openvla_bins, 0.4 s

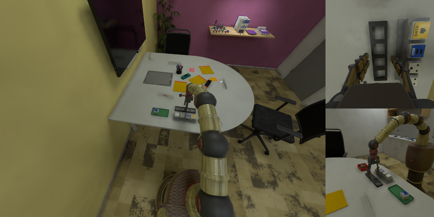R 253 -15 1187, 0 62 79, -17 78 -61, 73. Camera 984, 0 -61 -79

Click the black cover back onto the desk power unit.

127 143 147 129 128 128 98
